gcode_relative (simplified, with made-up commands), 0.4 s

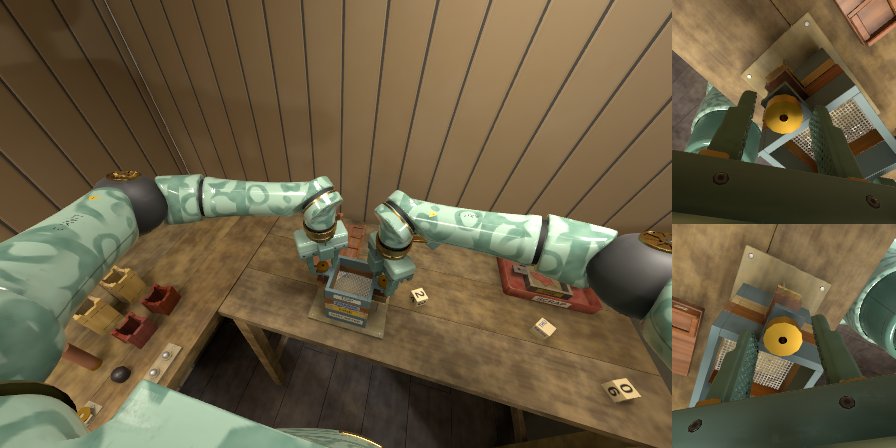R 445 4 1021, 0 0 -100, -80 -60 0, 46. L 448 155 1022, 0 0 -100, 57 -82 0, 46. Base. Camera 103 23 1535, 68 19 -71, 28 -96 0

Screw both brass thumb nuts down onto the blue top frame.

T1 G91 G1 X-0.1 Y-0.6 Z9.9 A0.0 B0.0 C-0.2 S46.2
T2 G91 G1 X0.0 Y0.5 Z10.6
